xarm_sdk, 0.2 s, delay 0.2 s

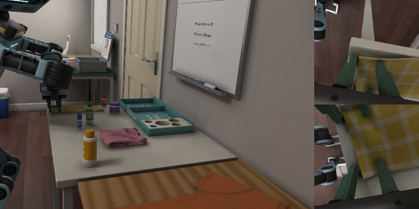R 337 0 800, 1 24 -97, 99 11 4, 33. L 323 93 799, 9 -31 -95, 99 10 6, 33. Base. Camera 419 -1487 1248, 28 92 -26, 96 -27 7
right.set_servo_cartesian([336.9, -0.3, 800.3, 177.7, -13.6, 96.6])
right.set_gripper_position(258)
left.set_servo_cartesian([322.6, 92.9, 798.6, 176.5, 18.2, 94.6])
left.set_gripper_position(258)
base.move(0.0, 0.0, 0.0)

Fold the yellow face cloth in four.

right.set_servo_cartesian([337.1, 0.8, 794.8, 177.8, -13.6, 96.6])
left.set_servo_cartesian([322.9, 91.2, 794.1, 176.4, 18.2, 94.6])
base.move(0.2, -0.2, 0.0)
